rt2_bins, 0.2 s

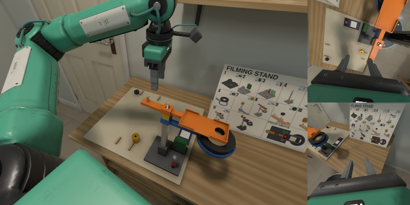R 441 -290 274, 55 56 -62, 71 -71 0, 36. L 456 258 335, -1 1 -100, -97 -26 1, 58. Base. Head 34 42. Camera 122 46 600, 61 42 -67, 56 -83 0

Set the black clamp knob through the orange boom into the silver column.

0 128 128 128 128 128 128 171 147 156 112 128 127 142 121 128 128 128 128 128
